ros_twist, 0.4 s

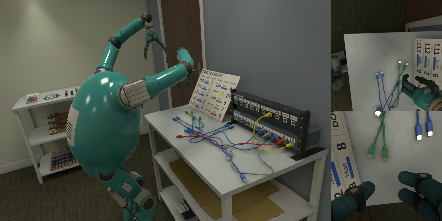R 563 56 996, -1 3 -100, -97 25 2, 26, tips 0 -22 146, 12 21 147, -12 21 146. L 457 206 1234, 17 5 -98, 95 -27 15, 126, tips 0 75 145, 12 -74 147, -12 -74 147. Base. Camera -367 -1172 1413, 49 80 -35, 82 -56 -11

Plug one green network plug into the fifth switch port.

right_twist: {linear: {x: -0.001, y: -0.003, z: -0.212}, angular: {x: 0.00, y: 0.00, z: 0.00}}
right_gripper: {position: 0.026}
right_thumb: {thumb_x: 0.000, thumb_y: 0.000, thumb_z: 0.000}
right_index: {index_x: 0.000, index_y: 0.000, index_z: 0.000}
right_middle: {middle_x: 0.000, middle_y: 0.000, middle_z: 0.000}
left_twist: {linear: {x: 0.000, y: 0.000, z: 0.000}, angular: {x: 0.00, y: 0.00, z: 0.00}}
left_gripper: {position: 0.126}
left_thumb: {thumb_x: 0.000, thumb_y: 0.000, thumb_z: 0.000}
left_index: {index_x: 0.000, index_y: 0.000, index_z: 0.000}
left_middle: {middle_x: 0.000, middle_y: 0.000, middle_z: 0.000}
cmd_vel: {linear: {x: 0.000, y: 0.001}, angular: {z: 0.000}}
